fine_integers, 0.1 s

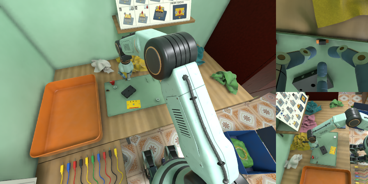R 578 180 51, 7 1 -100, -33 -94 -3, 23, tips 0 -19 147, 17 10 146, -17 10 146. Base. Camera 47 197 633, 55 -10 -83, -18 -98 0
57806,17952,5145,-30717,5260,-1039,2333,0,-1942,14656,1712,998,14626,-1705,999,14636,0,0,0

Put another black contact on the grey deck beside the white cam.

58048,18207,5046,-30600,5594,-1167,2406,0,-1994,14720,1745,1010,14639,-1737,1011,14648,-4,8,0
